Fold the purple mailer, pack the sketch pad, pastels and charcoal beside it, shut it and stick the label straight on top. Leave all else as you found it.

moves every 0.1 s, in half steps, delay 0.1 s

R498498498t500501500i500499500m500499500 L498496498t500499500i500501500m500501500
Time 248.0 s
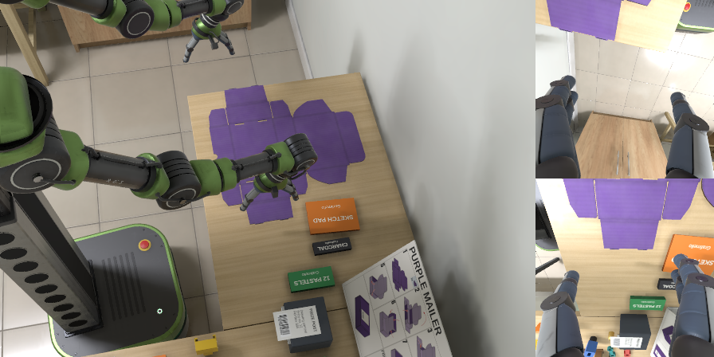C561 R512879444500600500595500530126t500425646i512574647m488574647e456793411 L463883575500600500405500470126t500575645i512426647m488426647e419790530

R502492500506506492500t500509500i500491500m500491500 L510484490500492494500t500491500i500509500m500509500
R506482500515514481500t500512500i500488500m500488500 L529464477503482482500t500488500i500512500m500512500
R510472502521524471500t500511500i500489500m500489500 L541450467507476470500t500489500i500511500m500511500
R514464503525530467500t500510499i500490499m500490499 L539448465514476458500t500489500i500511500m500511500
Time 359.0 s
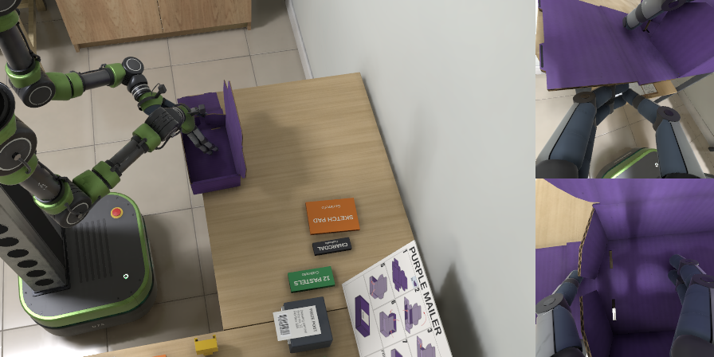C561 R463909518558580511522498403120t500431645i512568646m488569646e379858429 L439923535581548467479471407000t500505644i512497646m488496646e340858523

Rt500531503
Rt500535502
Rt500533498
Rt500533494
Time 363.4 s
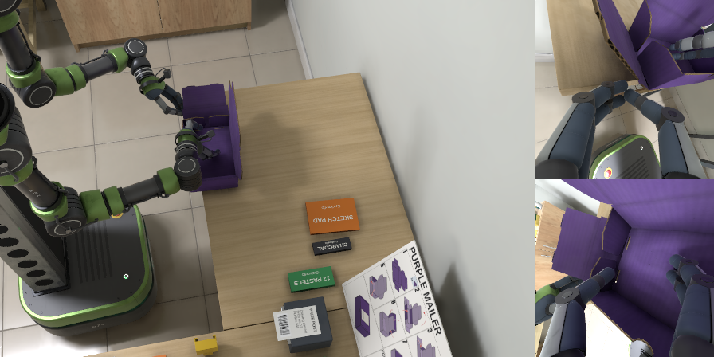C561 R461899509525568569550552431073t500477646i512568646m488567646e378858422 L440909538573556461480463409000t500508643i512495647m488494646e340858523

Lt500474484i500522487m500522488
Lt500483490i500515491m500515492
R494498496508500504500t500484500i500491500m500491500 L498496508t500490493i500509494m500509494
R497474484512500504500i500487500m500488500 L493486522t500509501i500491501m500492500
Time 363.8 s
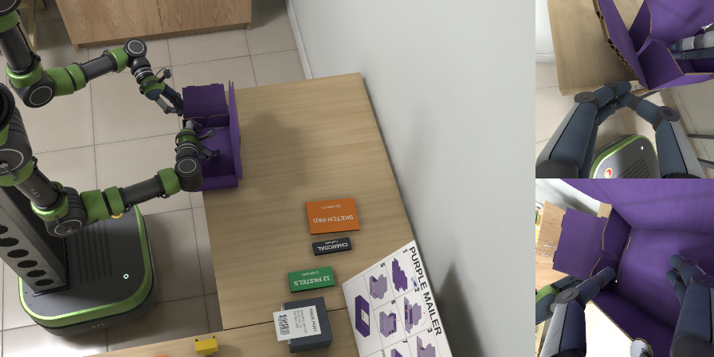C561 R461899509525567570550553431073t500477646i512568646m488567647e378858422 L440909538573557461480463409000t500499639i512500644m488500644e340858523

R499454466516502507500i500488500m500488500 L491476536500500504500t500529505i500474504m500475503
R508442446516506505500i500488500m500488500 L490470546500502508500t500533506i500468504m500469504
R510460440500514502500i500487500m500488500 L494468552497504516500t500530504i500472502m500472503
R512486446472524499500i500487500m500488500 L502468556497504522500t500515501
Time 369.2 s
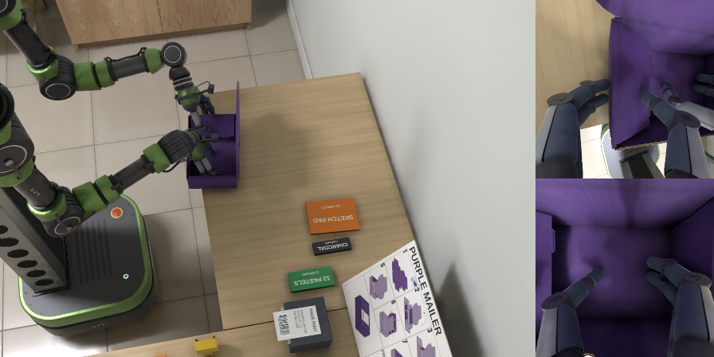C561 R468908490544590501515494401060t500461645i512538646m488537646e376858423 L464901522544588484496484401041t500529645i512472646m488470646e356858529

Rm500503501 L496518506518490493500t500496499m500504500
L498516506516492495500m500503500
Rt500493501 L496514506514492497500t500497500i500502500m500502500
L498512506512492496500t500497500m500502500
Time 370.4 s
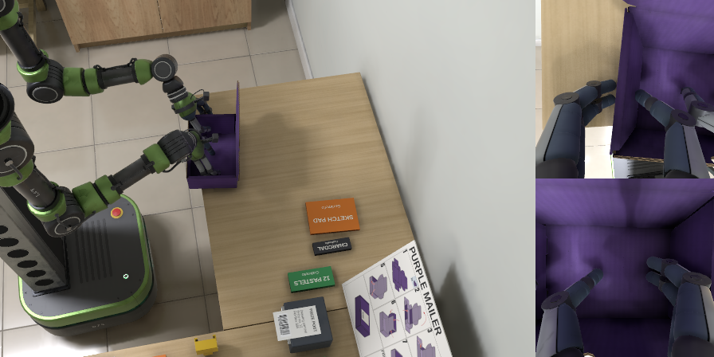C561 R468908490544590501515494401060t500461645i512538646m488538647e376858423 L463905524550586505506502400025t500522644i512480645m488480646e349858527

Lt500495499i500504500m500504500
Rt500499500 Lt500494499i500505500m500505499
R498502500t500510499i500492499m500492499 L498502502502500500500t500494498i500506498m500506498
R498506500498500500500t500524495i500482497m500481497 L498508506506498500500t500493498i500507498m500508498
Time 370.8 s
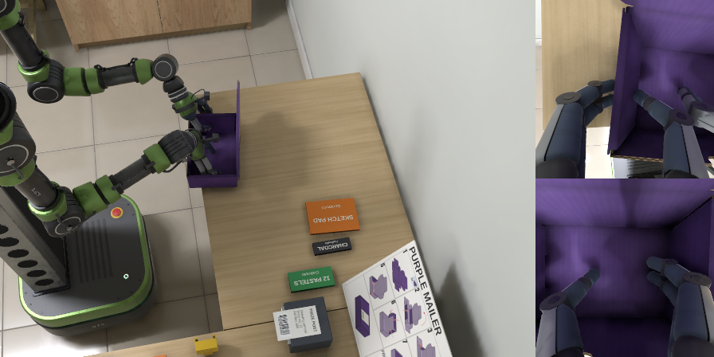C561 R469908490544590501515494401066t500456646i512538646m488540647e376858423 L463905525550587505506502400021t500519644i512481646m488481646e349858527

R498508500t500535490i500474494m500472493 L498510508t500492498i500507498m500508498
R496510500498500502500t500525493i500484497m500481496 L498510508506498500500t500491497i500507498
R496512500498500502500t500484504i500515503m500514503 Lt500490497i500507498m500508498
R498512500m500525505 L498510506t500489497i500507498
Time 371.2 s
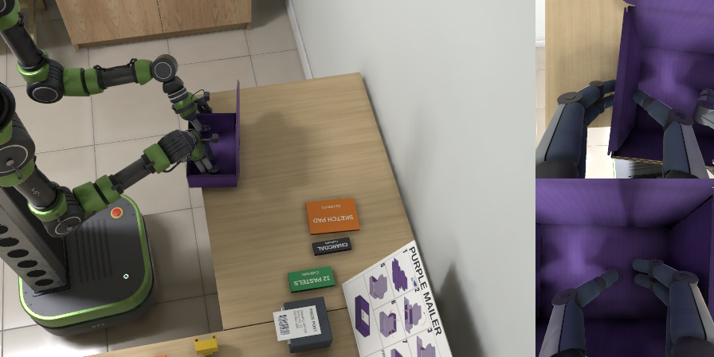C561 R468909490544590500514493401014t500486639i512517642m488518642e376858423 L463905525550586508507505400018t500519644i512483645m488483646e348858527

Rm500530505 L498510506496500500500t500488496i500508497m500508497
R496516498498500502500t500486502m500527503 L498508506490504502500t500487496m500509497
Rt500487501m500522501 L498508508484508501500t500486495i500509497
Rt500486501 L498506508480512501500i500509497m500510497
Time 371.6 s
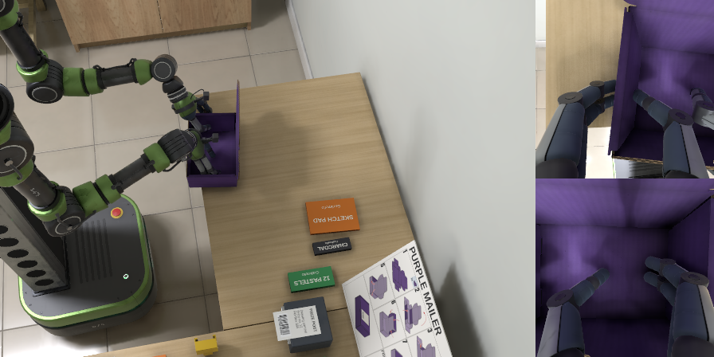C561 R468909490544590500514493401050t500469644i512537647m488537646e376858423 L463905525551586506506504400018t500519644i512484645m488484646e349858527

Rt500484501 L496506508480512499500t500485494i500510497m500510496
Rt500483502m500506500 L496504506478512499500
Rt500483502m500502500 L496504506482510499500t500483493i500510497m500510496
Rt500484502m500499500
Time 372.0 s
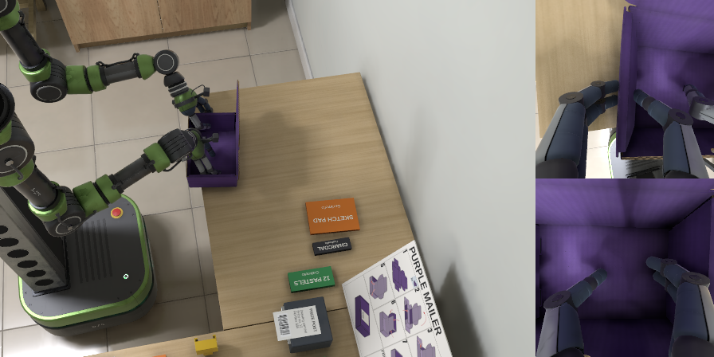C561 R469909490544590500514493401061t500465644i512538647m488548647e376858423 L463905526551586494500493400016t500519644i512485645m488486645e351858528

Rt500486501m500497500 Lt500481492i500510497m500510497
Rt500488501m500495500
Rm500494500 Lt500479490i500511496m500511496
Rt500492501m500494500
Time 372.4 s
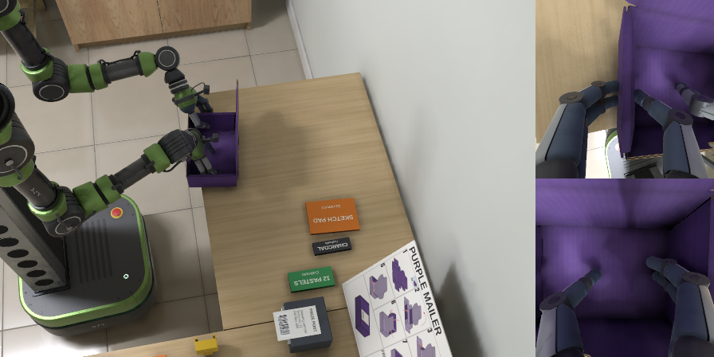C561 R469908490544590501514494401068t500457645i512538647m488546647e376858423 L463905526551585488497488401016t500519644i512486644m488486644e352858528

Rt500493501m500493499 Lt500477490i500513496m500513496
Rt500495501m500493499
Rm500493499 L496502500498502502500t500476489i500514495m500514495
Rt500496501 L496502502496504502500
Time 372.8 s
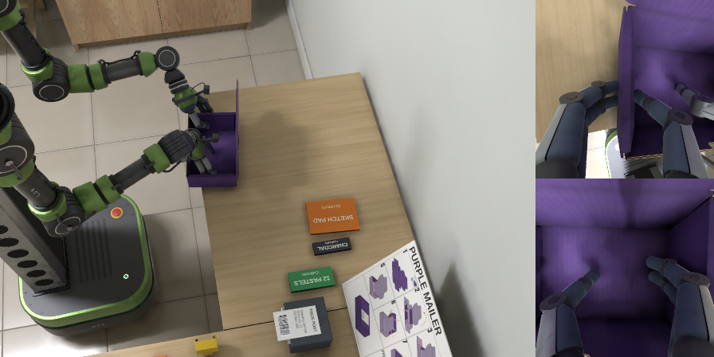C561 R469908490544590501514494401066t500456646i512538647m488541647e376858423 L463905526551585489497488401015t500518644i512486645m488486645e352858528

Rt500497501m500496500 L496502502492506502500t500475487i500515494m500515494
Rt500498501m500496500 L496502502490506500500t500475487i500517493m500517493
Rt500498500 L496500502488506500500
Rt500499500 L496500500488508500500t500480489i500517493m500517493
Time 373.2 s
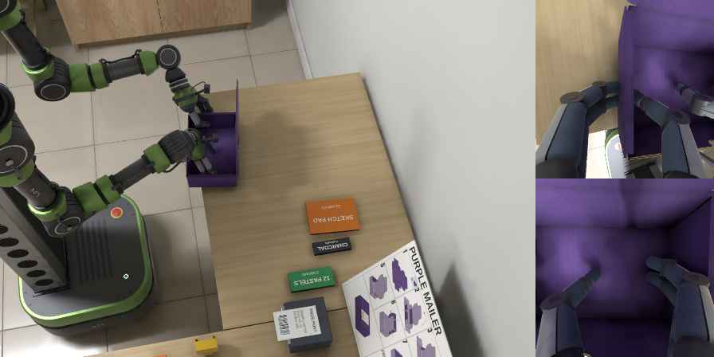C561 R469908490544590502514495401063t500457646i512538647m488538646e376858423 L463906527550585485496486401007t500512642i512488644m488488644e353858529

L496498500488508500500
Rt500500501 L496498500488508500500t500480489i500518493m500518493
L496498500488506500500
Rt500501501 L496498498490506500500
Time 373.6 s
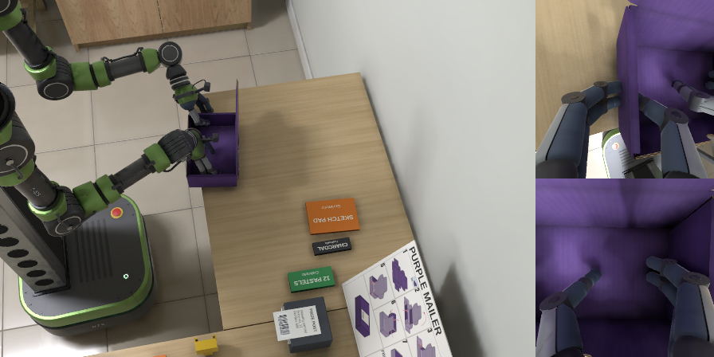C561 R469908490544590501514494401063t500458645i512538647m488538646e376858423 L463906527550584480493481402004t500511642i512489643m488489644e354858529

Rm500498501
Rt500501501
Rt500502501
hold
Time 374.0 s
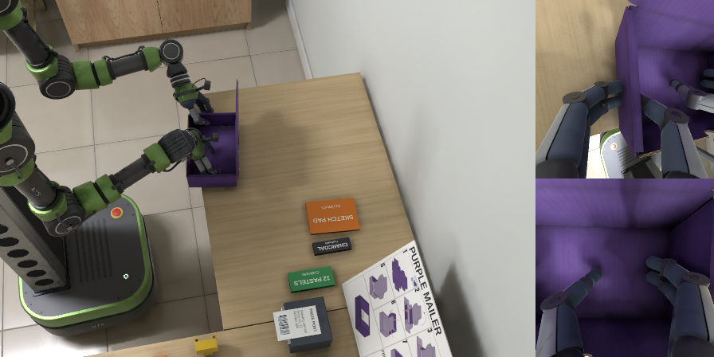C561 R468908491544590501514494401062t500459646i512538647m488538646e376858423 L463906527550583475490477403004t500511642i512490644m488490644e355858530

hold
Rt500503500 L496500496506496500500
L496500496514492501500
L496502496520488501500
R498516494t500504500 L496502496520488503500
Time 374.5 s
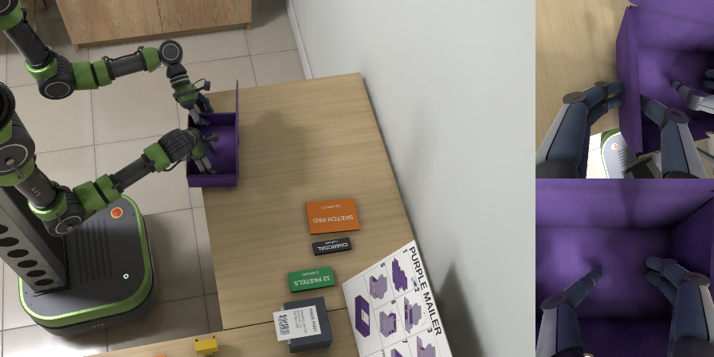C561 R468908491544590501514494401062t500459646i512538647m488538647e376858423 L463906527550584478492479402004t500511642i512490644m488490644e354858530

R498494496 L496502498516492503500
R498470500
R500446510502496500500t500505500m500499500 L496502498502498500500
R503426524514490499500t500501500m500501500 L494502498500498500500
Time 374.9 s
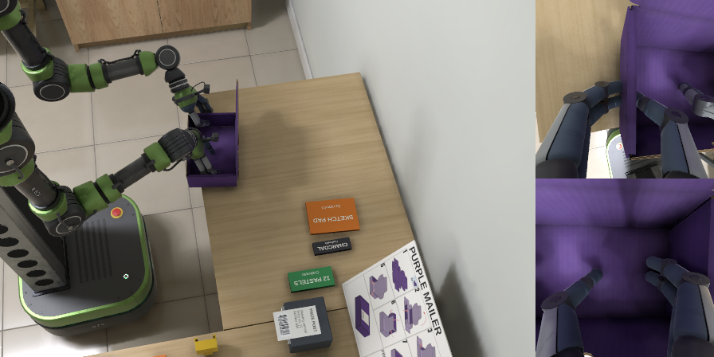C561 R468908490543590500514493401059t500461646i512538647m488536647e376858423 L463906527550586489497489401004t500511642i512490644m488490644e352858528

R505432540528480501500t500499500m500502500 L490502498500494500500
R510442552540474501500t500498500 L484502495500488500500
R514450563548468502500 L482502493500484500500
R516456567552466502500 L478502493500482500500
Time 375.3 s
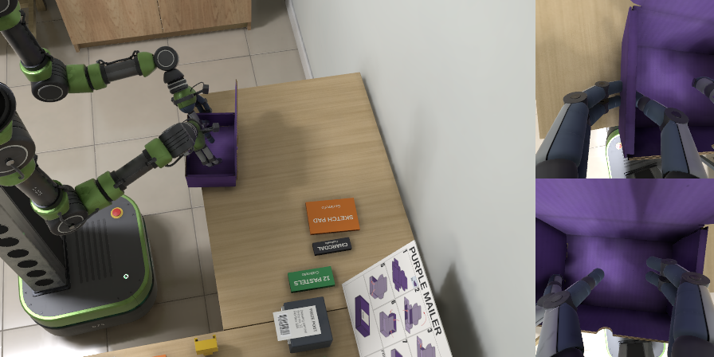C561 R469897496542589514523504403058t500462646i512538647m488537647e378858424 L462906527551586491500490401004t500511642i512491644m488490644e350858528

R512464564548470502500 L478502493500480500500
R508476562540476501500 L478502493500480500500
R500492558526484501500 L478502493500480500500
R494506556 L480502493500482500500
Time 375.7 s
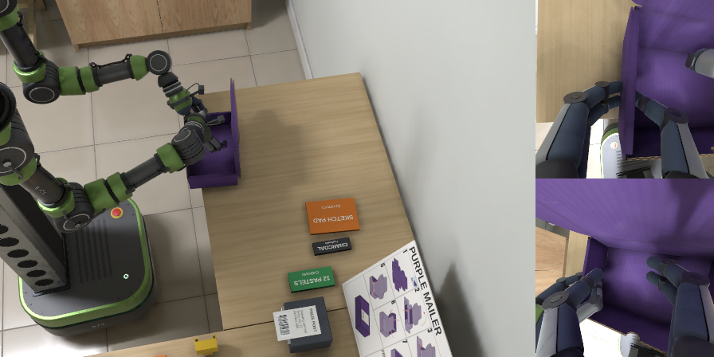C561 R471891507536582543538529412059t500461646i512538647m488538647e382858426 L459906526551586497511490401004t500511642i512491644m488490644e344859526

R490516554506496500500 L484502495
R486520550 L490502498500492500500
R491514534 L494502498
R493508518
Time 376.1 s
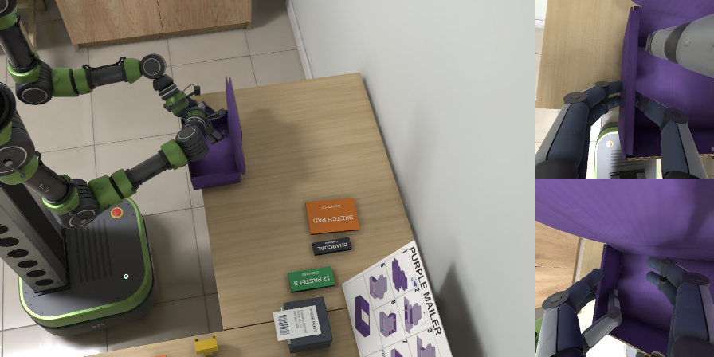C561 R470893516534580550542534416059t500461646i512538647m488538647e385857428 L456906526551586501518490402004t500511642i512491644m488490644e340859525

hold
hold
hold
B501500500
B507503500
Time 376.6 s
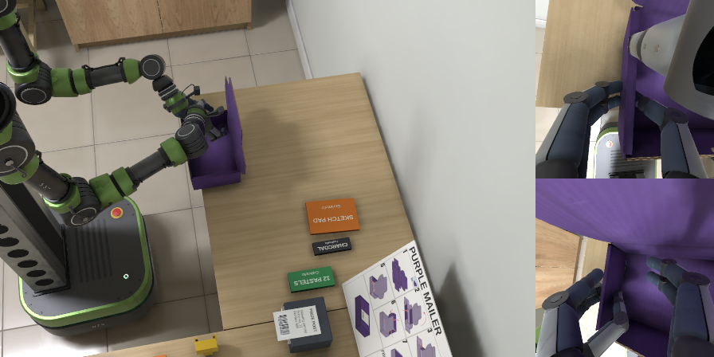C561 R470894519534580550542535416059t500461646i512538647m488538647e385857429 L456906526551586502519491402004t500511642i512491644m488490644e340858525

B519507500
B534512500
R506504506500500500500 B545516500
Lt500482491i500515493m500516493 B552519499
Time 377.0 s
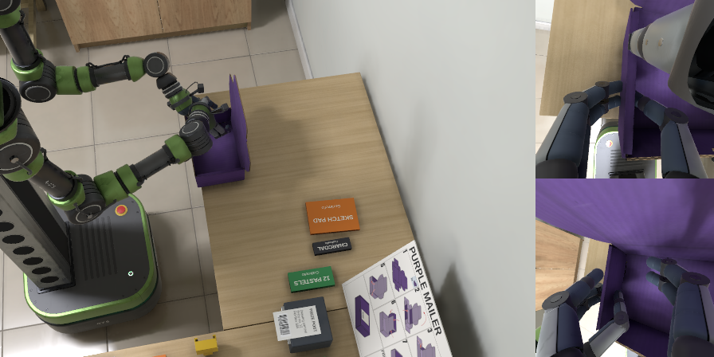C561 R473893521535579550542535416059t500461646i512538647m488538647e392857433 L459905528552586502519491402004t500511642i512491644m488490644e346859529

Lt500486494i500512495m500512495 B554520499
Lt500484492i500514493m500514493 B551518500
Lt500481490i500516492m500516492 B542515500
Lt500479489i500517492m500517492 B531511500
